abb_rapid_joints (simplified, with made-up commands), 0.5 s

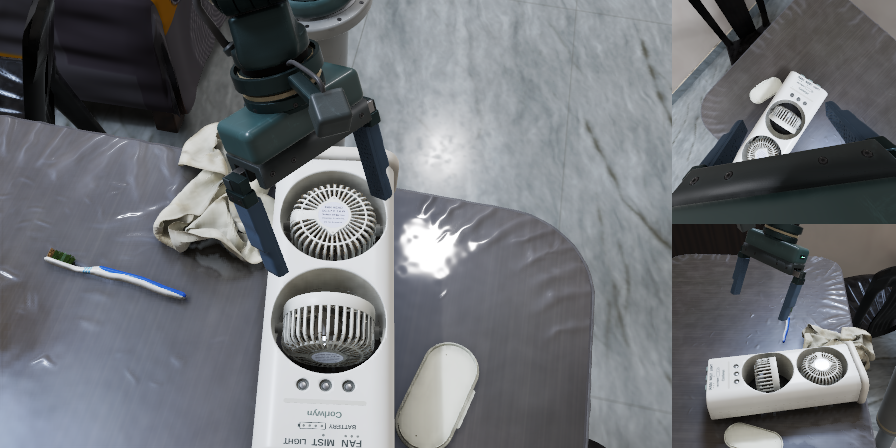R joints 40 13 116 -21 28 143, 397 -217 295, 46 3 -89, 18 -98 6, 110. Camera 702 -412 853, -45 30 -84, 54 84 1
MoveAbsJ [40.3,13.1,116.0,-21.3,28.4,142.6], v10, fine, tool0;
g_MoveTo 110.0;

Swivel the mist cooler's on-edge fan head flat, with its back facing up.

MoveAbsJ [38.2,12.5,123.7,-16.2,17.9,145.5], v80, fine, tool0;
g_MoveTo 62.2;
